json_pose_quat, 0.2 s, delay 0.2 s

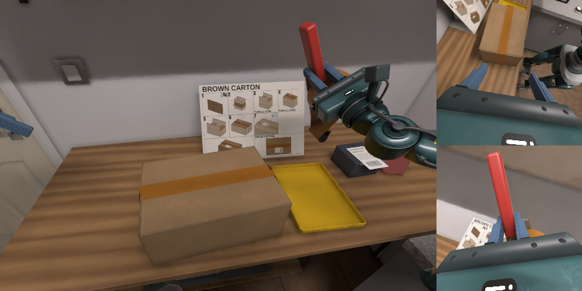R 520 -329 407, 95 15 26, -1 -86 50, 22. L 432 263 352, 1 -71 -70, -100 0 -1, 88. Base. Head -12 38. Camera 114 -18 551, 77 -16 -62, -21 -98 0
{"right": {"position": [0.520, -0.329, 0.407], "rotation": [0.156, 0.569, 0.209, 0.780], "gripper": 0.022}, "left": {"position": [0.432, 0.263, 0.352], "rotation": [0.269, 0.650, -0.655, 0.276], "gripper": 0.088}, "base": [0.000, 0.000, 0.000], "head": [-0.211, 0.664]}

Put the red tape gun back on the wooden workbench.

{"right": {"position": [0.520, -0.329, 0.408], "rotation": [0.158, 0.568, 0.212, 0.780], "gripper": 0.000}, "base": [0.025, -0.065, -0.013]}
